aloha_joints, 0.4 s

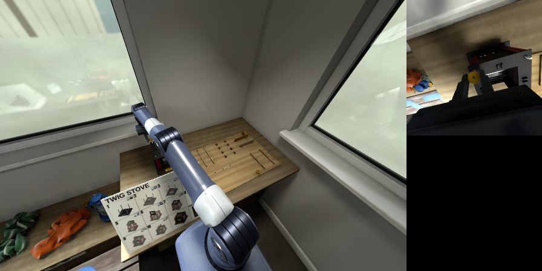R joints -13 79 10 0 91 -166, 732 159 183, 0 0 -100, -1 -100 0, 27. Torso joints 583. Base. Camera 17 119 813, 66 -31 -69, -43 -90 0
[-0.232, 1.387, 0.171, -0.004, 1.582, -2.902, 0.24, 0.583, 0.000, 0.000, 0.000]

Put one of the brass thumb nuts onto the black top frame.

[-0.230, 1.377, 0.192, -0.004, 1.571, -2.904, 0.01, 0.583, 0.000, 0.000, 0.000]
